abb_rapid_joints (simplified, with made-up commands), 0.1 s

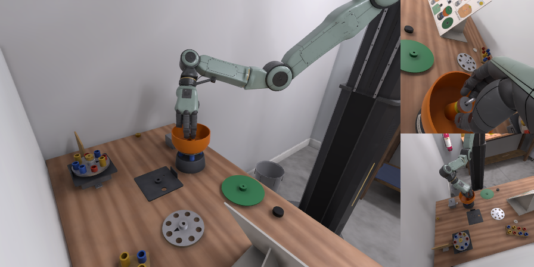R joints 19 39 65 37 -99 -79, 699 -82 1017, 0 0 -100, 38 92 0, 35, tips 19 29 149, 30 83 150, 8 83 150, -13 48 80. Torso joints 783. Base. Camera 922 596 1401, -31 -82 -48, -94 34 3
MoveAbsJ [18.9,38.6,65.2,37.2,-98.7,-78.9], v10, fine, tool0;
g_MoveTo 34.8;
Set_thumb [19.3,29.1,148.7];
Set_index [30.5,83.1,150.1];
Set_middle [8.0,83.0,149.7];
Set_ring [-13.3,48.3,79.7];
Set_torso [782.7];
Set_base [0.0,0.0,0.0];

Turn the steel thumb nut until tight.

MoveAbsJ [18.2,45.1,52.9,37.2,-103.4,-94.3], v500, fine, tool0;
g_MoveTo 34.9;
Set_thumb [19.2,29.3,148.7];
Set_index [30.7,83.3,150.1];
Set_middle [8.0,83.4,149.7];
Set_ring [-13.3,48.5,79.6];
